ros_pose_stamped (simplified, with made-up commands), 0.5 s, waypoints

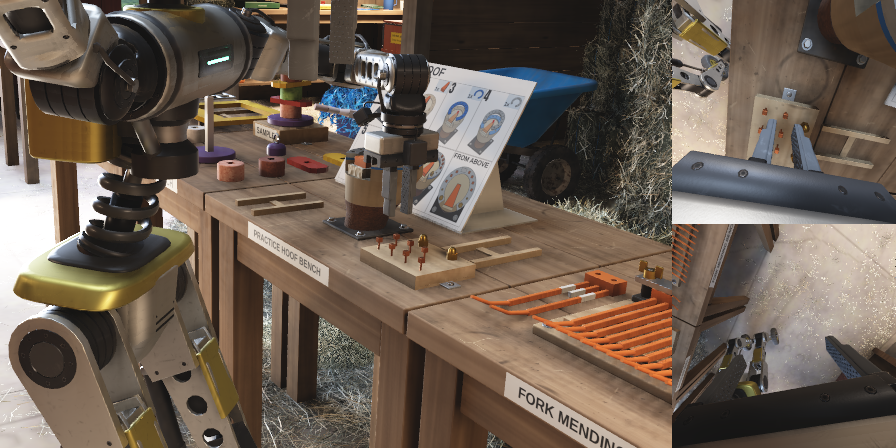R 352 -381 383, 0 0 -100, 0 -100 0, 110. L 321 243 88, 0 0 -100, 70 72 0, 22. Base. Camera 519 -1034 452, -22 93 -29, 97 24 4
right_pose: {position: {x: 0.3516, y: -0.3808, z: 0.3831}, orientation: {x: -1.000, y: 0.000, z: 0.000, w: 0.001}}
right_gripper: {position: 0.1100}
left_pose: {position: {x: 0.3209, y: 0.2433, z: 0.0883}, orientation: {x: 0.375, y: 0.927, z: 0.000, w: 0.000}}
left_gripper: {position: 0.0225}
base: {forward: 0.0000, left: 0.0000, turn_left: 0.000}

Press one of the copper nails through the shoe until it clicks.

right_pose: {position: {x: 0.3508, y: -0.3813, z: 0.3829}, orientation: {x: -1.000, y: 0.000, z: 0.000, w: 0.001}}
left_pose: {position: {x: 0.3218, y: 0.2452, z: 0.0643}, orientation: {x: 0.372, y: 0.928, z: 0.003, w: -0.002}}
base: {forward: 0.0004, left: -0.0002, turn_left: -0.001}
